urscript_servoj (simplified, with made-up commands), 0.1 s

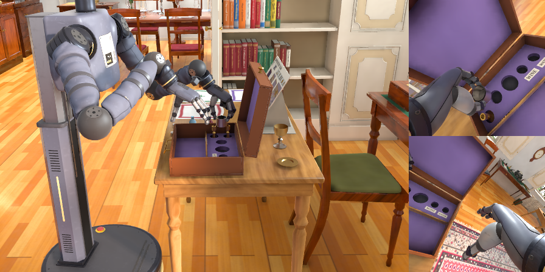R joints 41 49 -47 136 34 -97 62, 448 -160 238, 2 -2 -100, 100 0 2, 96, tips 15 -12 123, 21 106 124, 4 106 125, -13 107 122, -28 104 102. L joints 22 19 -29 112 12 -88 27, 528 148 134, 0 0 -100, -99 13 0, 36, tips 15 -20 124, 24 -72 126, 6 -71 125, -10 -43 56, -22 -42 51. Torso joints 735. Base. Camera 673 -1489 742, -12 91 -39, 99 13 -2
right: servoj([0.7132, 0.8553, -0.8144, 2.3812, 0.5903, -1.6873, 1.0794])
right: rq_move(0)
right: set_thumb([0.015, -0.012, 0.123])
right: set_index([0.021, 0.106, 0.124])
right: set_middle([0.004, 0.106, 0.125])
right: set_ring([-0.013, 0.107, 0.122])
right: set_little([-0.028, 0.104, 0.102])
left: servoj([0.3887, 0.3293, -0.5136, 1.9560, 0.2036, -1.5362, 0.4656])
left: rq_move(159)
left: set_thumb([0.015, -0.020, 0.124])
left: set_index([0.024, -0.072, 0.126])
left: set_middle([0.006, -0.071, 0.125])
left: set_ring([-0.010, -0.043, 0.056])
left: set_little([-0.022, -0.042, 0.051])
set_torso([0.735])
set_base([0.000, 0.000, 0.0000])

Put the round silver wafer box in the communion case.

left: servoj([0.3519, 0.3108, -0.5368, 1.8997, 0.1602, -1.4532, 0.4732])
left: rq_move(199)
left: set_thumb([0.018, -0.038, 0.120])
left: set_index([0.023, -0.061, 0.124])
left: set_middle([0.006, -0.063, 0.122])
left: set_ring([-0.010, -0.044, 0.055])
left: set_little([-0.021, -0.042, 0.051])
